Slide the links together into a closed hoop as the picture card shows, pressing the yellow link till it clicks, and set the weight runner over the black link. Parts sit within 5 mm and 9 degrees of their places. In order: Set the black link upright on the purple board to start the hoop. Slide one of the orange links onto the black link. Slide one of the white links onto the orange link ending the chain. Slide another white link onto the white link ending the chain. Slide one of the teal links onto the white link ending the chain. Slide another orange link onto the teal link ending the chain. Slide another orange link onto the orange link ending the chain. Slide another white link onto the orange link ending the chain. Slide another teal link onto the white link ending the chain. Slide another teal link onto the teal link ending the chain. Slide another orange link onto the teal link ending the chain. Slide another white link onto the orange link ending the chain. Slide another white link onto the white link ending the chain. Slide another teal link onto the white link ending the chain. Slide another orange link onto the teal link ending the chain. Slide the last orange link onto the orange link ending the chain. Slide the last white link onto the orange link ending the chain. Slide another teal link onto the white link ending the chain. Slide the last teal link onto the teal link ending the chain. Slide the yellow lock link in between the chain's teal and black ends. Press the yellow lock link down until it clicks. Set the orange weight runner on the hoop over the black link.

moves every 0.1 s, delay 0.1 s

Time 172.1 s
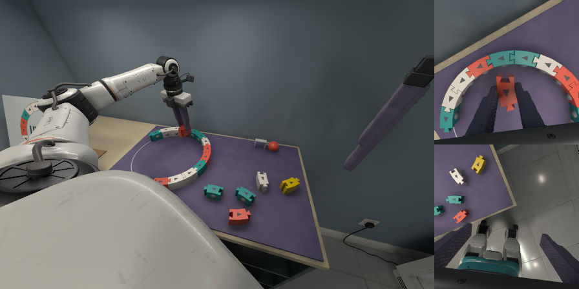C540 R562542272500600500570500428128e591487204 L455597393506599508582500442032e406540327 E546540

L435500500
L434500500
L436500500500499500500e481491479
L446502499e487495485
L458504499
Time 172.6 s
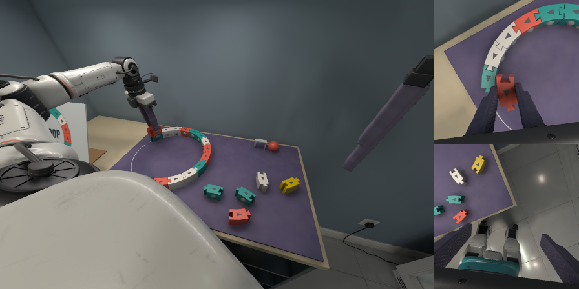C540 R562542272500600500570500428128e591487204 L420598393507599509583499444032e395533315 E546540

L472507500
L484508501
L493509500
L498507500
L500504500
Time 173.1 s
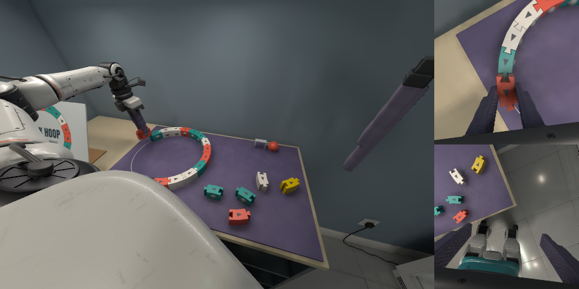C540 R562542272500600500570500428128e591487204 L411602393506599509583500444032e393532313 E546540

L500501500
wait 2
L499501500
L499502500500499500500
L499504500
L500507500
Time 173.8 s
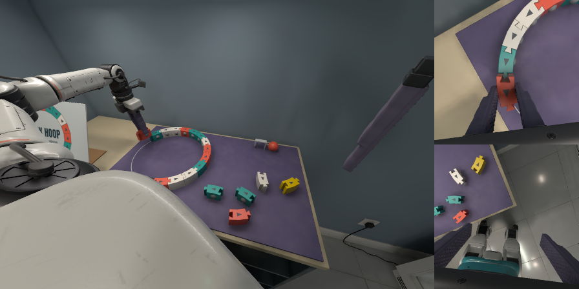C540 R562542272500600500570500428128e591487204 L411603393506599509583500444032e393532313 E546540

L500511500
L500515500
L500517501500499500500
L500516501
L500512500
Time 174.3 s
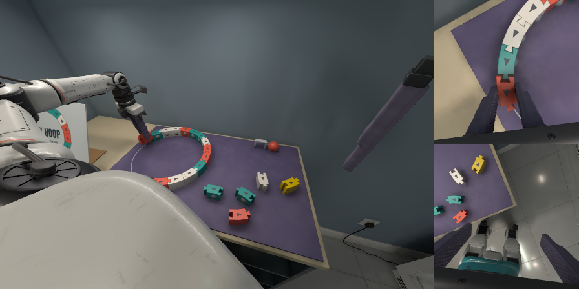C540 R562542272500600500570500428128e591487204 L411610393506599508584500445032e394533314 E546540

L500508500500500500512
L500504500
L500501500
hold
hold
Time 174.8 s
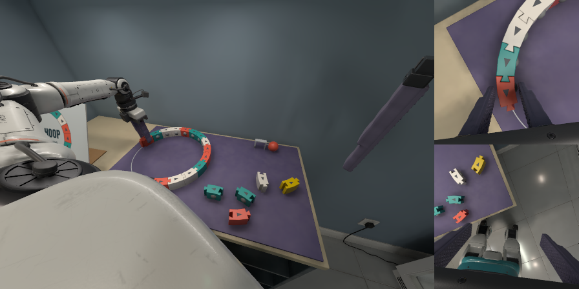C540 R562542272500600500570500428128e591487204 L411613393506599508584500445044e394533315 E546540

hold
L500492500
L501484500500501500500
L508481501500505500500
L517481503500512500500
L530486504499522500500
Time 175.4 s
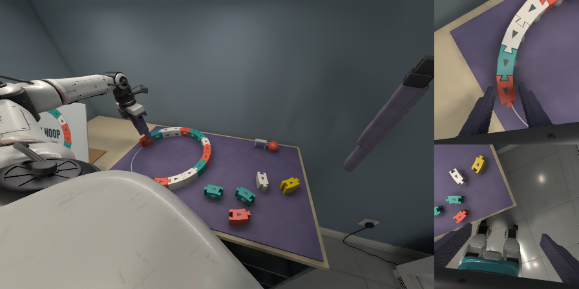C540 R562542272500600500570500428128e591487204 L413607394506599508580500440044e395533315 E546540

L542491503499530501500
L552496499499537501500
L558499494499542501500
L559500489500544501500
L558500484500545501500
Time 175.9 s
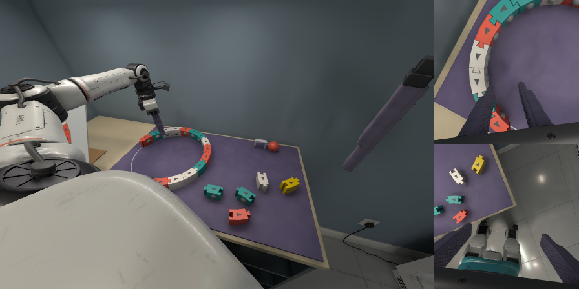C540 R562542272500600500570500428128e591487204 L440603393508600502525500403044e403538325 E546540

L556500478500544501500
L554500474500544501500
L552500470500544500500
L550500467500544500500
L547501463500544501500
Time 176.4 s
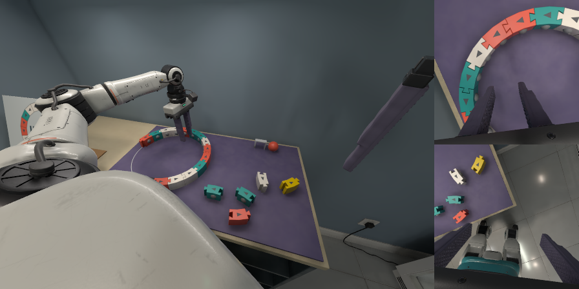C540 R562542272500600500570500428128e591487204 L470603379505600497442501418044e412543332 E546540

L546501461500544501500e520506512
L543500458500544500500
L540499456500544500500
L537500454500543500500
L535500452500543500500
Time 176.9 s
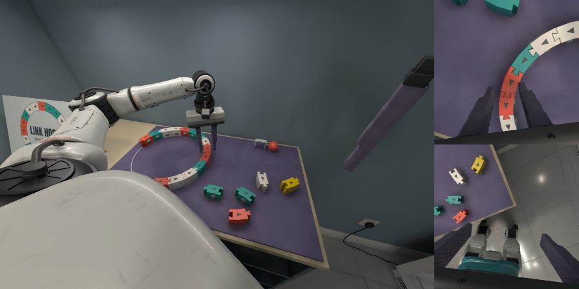C540 R562542272500600500570500428128e591487204 L495603356500600497400500491044e425547338 E546540

L532501449500544500500
L528501447500544499500
L524500446500544499500e530505507
L521500445500544499500e534504506
L517500443500544499500e534506505
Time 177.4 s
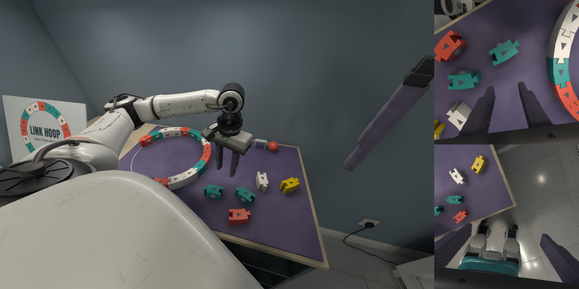C540 R562542272500600500570500428128e591487204 L511603326498600499428499570044e442551342 E546540

L513500443500542499500e535501504
L509503451499536499500e532496502
L505505462499528499500e523498501
L502507474499518499500
L501506484499511500500
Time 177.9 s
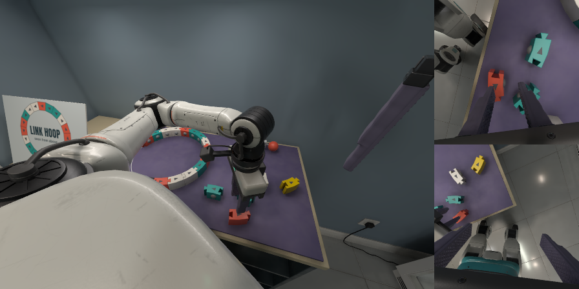C540 R562542272500600500570500428128e591486204 L516605300500600501489499599044e457551344 E546540

L500504493499505500500
hold
L500500500
hold
L500501500
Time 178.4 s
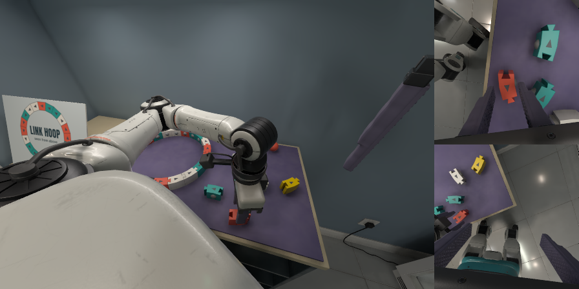C540 R562542272500600500570500428128e591487204 L516606297500600500496500600044e458552343 E546540

L500506501
L500511501
L500513501
L500513500
L500510500
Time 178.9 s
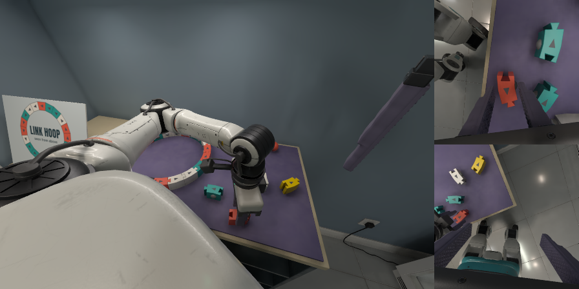C540 R562542272500600500570500428128e591487204 L516612298500600500495500600044e457555343 E546540

L500506500500500500477
hold
hold
hold
hold
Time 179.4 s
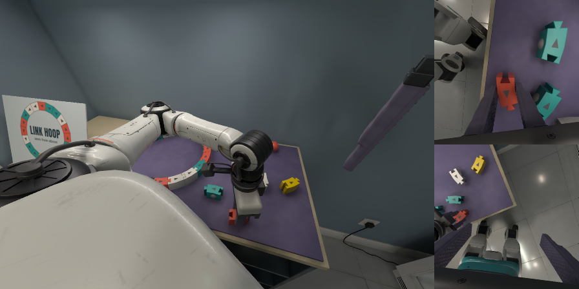C540 R562542272500600500570500428128e591487204 L516613298500600500495500600033e457556343 E546540

hold
L500498500
L500491500
L500483500
L500476500
L500472501500499500500
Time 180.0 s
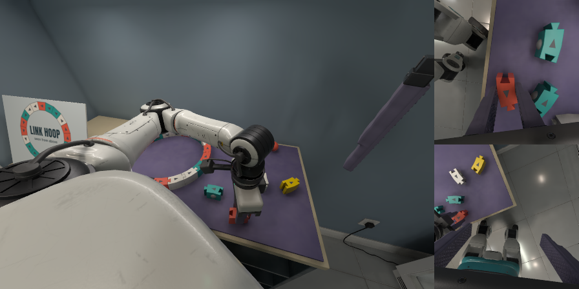C540 R562542272500600500570500428128e591487204 L516608298500600500495500600032e458552343 E546540

L500475508500494500500e499481502
L499481516500487501500e490478503
L496488527500478501500e479485502
L494495537500470500500e470493500
L490499546500463500500
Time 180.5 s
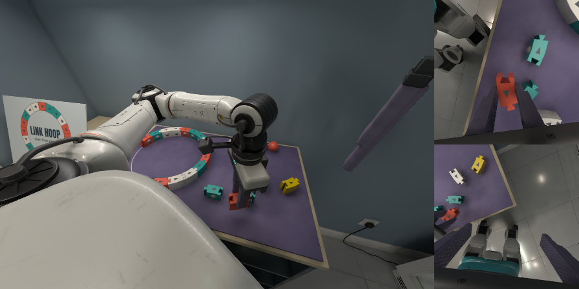C540 R562542272500600500570500428128e591487204 L515597307500600500469500595032e450544344 E546540

L486500551501459500500
L482500552501457500500
L479499551501456500500
L476500549501456500500
L472501547501456501500
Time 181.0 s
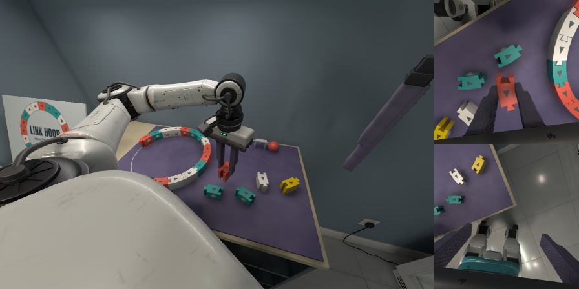C540 R562542272500600500570500428128e591487204 L506597335500600500410500543032e430543340 E546540

L469500545501457500500
L467499544501457500500
L464499541500456500500
L461500538500456500500
L458500536501457501500
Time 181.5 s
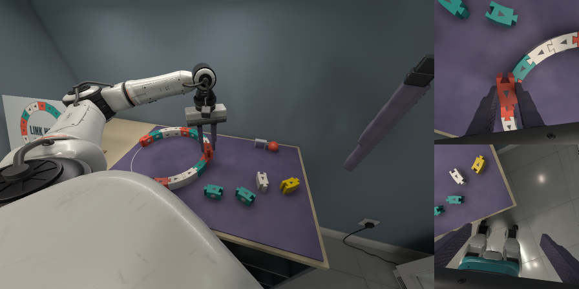C540 R562542272500600500570500428128e591487204 L487597359501600499409500459032e415541334 E546540

L457500534501457501500
L455500531501457500500
L453500528501457500500
L452500525500456500500
L450500522500456501500
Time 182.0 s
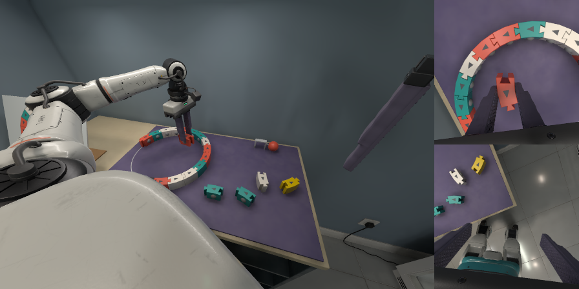C540 R562542272500600500570500428128e591487204 L461597377501600500470500404032e405539326 E546540

L448500519501457501500
L447499515501457501500
L446499510500456500500
L446500506500456500500e484497484
L446500500500457501500
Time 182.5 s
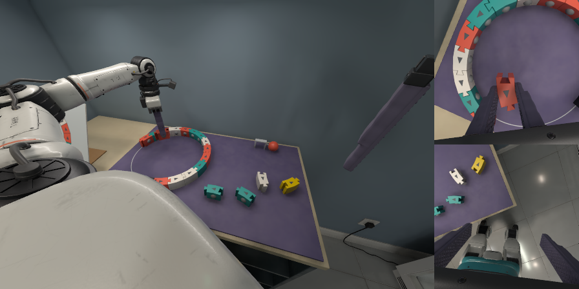C540 R562542272500600500570500428128e591487204 L432597385500600500553499415032e396536318 E546540

L448500495500458501500
L455502492501464501500
L466504492501472500500
L477507493500481500500
L487508496499489501500
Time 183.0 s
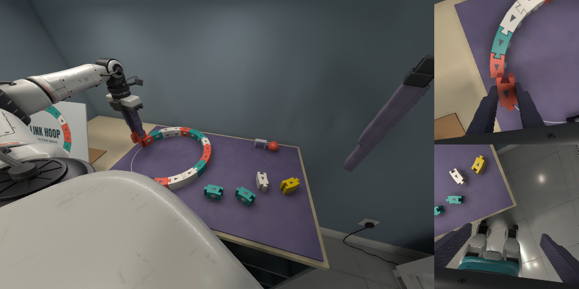C540 R562542272500600500570500428128e591487204 L408599382500600500595500467032e390533308 E546540

L494508498500495501500
L499507500
L500504500
hold
hold
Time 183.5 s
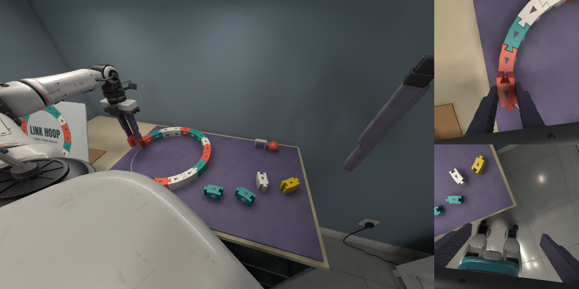C540 R562542272500600500570500428128e591487204 L405602381500600500597500474032e389533308 E546540

hold
L500501500
L500502500
L500504500
L500507500
L501511500
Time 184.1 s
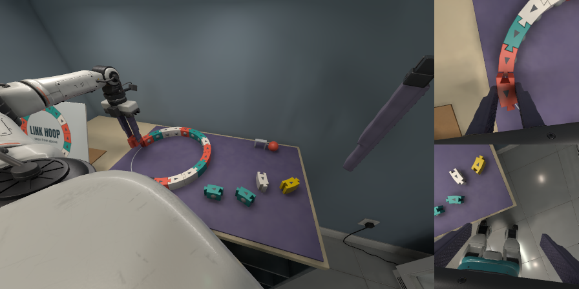C540 R562542272500600500570500428128e591487204 L405604381500600500597500474032e389533308 E546540

L501515500
L500517500e500505501
L500516500
L500512501
L499508500500500500512
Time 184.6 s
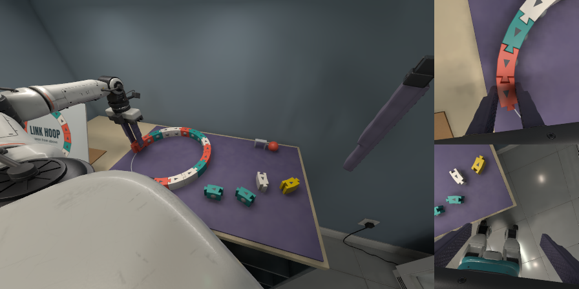C540 R562542272500600500570500428128e591487204 L405612381500600500597500474032e390534308 E546540

L500504500
hold
hold
hold
hold
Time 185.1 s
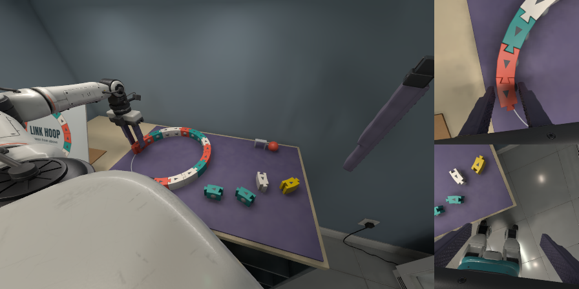C540 R562542272500600500570500428128e591487204 L405613381500600500597500474044e390534309 E546540

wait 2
L500492500
L501484499
L508481497
L517481494
L531485489500499500500
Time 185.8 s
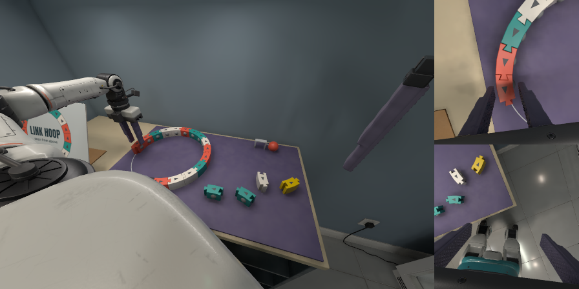C540 R562542272500600500570500428128e591487204 L408607380500600501597500474044e389534307 E546540

L543491484500498500500
L553496480499497500500
L559499478499497499500e506505510
L562501477500497499500
L563500477500497500500
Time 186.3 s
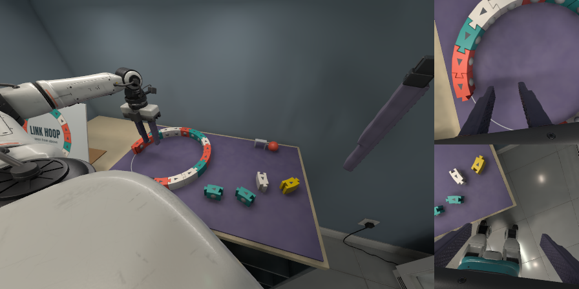C540 R562541272500600500570500428128e591486204 L435603370500600501598501478044e391534310 E546540

L563500477499498500500
L562500478499498499500
L562500477499497499500
L562500477499497499500
L562501477499497499500
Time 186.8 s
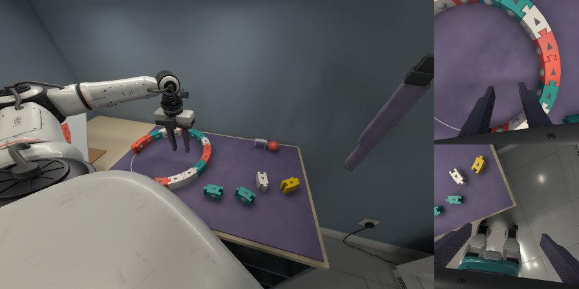C540 R562541272500600500570500428128e591486204 L470603357499600500599501483044e405539326 E546540

L563501477500497499500e544511531
L562500477500497500500e551509529
L562499478500497500500e554508525
L562500478500497499500e556508520
L562501477500497499500e560507515
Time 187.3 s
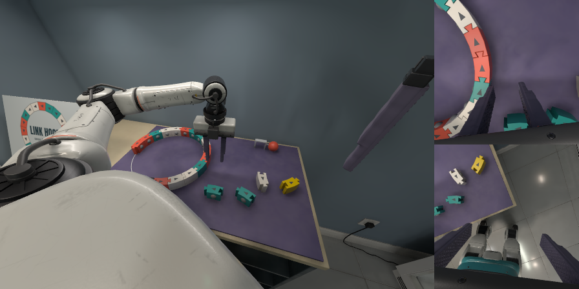C540 R562542272500600500570500428128e591487204 L505604345499600500599501489044e435546342 E546540

L562500477500497499500e561504510
L561500478500498499500e562504504
L551503481500498499500e553505499
L540505485500498499500e538502497
L526507491e524502497
